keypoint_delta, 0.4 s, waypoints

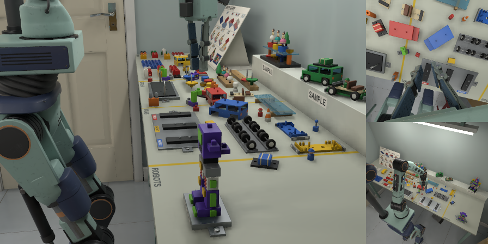R 41 198 1115, 2 100 1, 62 -1 -79, 25. Base. Camera 349, 0 32 95, 100 1 0

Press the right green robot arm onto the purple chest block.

R503543590500499501491499495 B500500500
